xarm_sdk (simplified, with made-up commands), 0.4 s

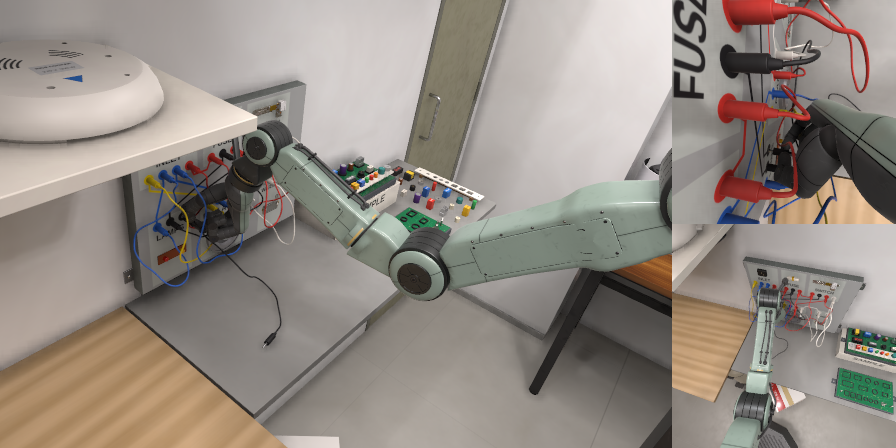R 583 591 176, 8 86 -50, 24 -51 -83, 0, tips 21 43 129, 24 67 131, 8 54 76, -14 52 68. Base. Camera -302 610 790, 78 -29 -55, -26 -96 13
arm.set_servo_cartesian([582.8, 591.3, 175.7, -121.2, -14.2, 3.2])
arm.set_gripper_position(0)
arm.move_thumb(20.9, 43.2, 128.7)
arm.move_index(24.4, 67.0, 131.5)
arm.move_middle(8.3, 53.7, 75.9)
arm.move_ring(-13.7, 51.5, 67.8)
base.move(0.0, 0.0, 0.0)

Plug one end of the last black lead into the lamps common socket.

arm.set_servo_cartesian([586.4, 593.2, 175.5, -121.2, -14.3, 3.4])
arm.move_thumb(23.1, 52.8, 124.1)
arm.move_index(26.5, 55.9, 125.3)
arm.move_middle(8.2, 53.7, 75.8)
arm.move_ring(-13.7, 51.6, 67.7)
base.move(0.2, 0.0, 0.0)
